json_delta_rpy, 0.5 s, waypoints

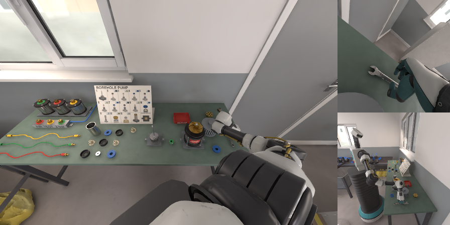R 187 -681 21, -3 -4 -100, -55 -83 4, 12, tips 17 28 107, 17 66 108, 7 44 74, -10 40 66, -21 39 59. Base. Head -35 45. Camera 59 -53 716, 57 -40 -71, -57 -82 0

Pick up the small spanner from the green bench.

{"arm": {"position": {"x": 1.8, "y": -1.3, "z": -25.2}, "rotation": {"roll": -0.1, "pitch": -0.1, "yaw": 0.1}, "thumb": {"thumb_x": 0.0, "thumb_y": 0.2, "thumb_z": 0.0}, "index": {"index_x": 0.0, "index_y": 0.1, "index_z": 0.1}, "middle": {"middle_x": 0.0, "middle_y": 0.0, "middle_z": -0.1}, "ring": {"ring_x": -0.3, "ring_y": 0.0, "ring_z": 0.4}, "little": {"little_x": -0.4, "little_y": 0.0, "little_z": -0.7}}}
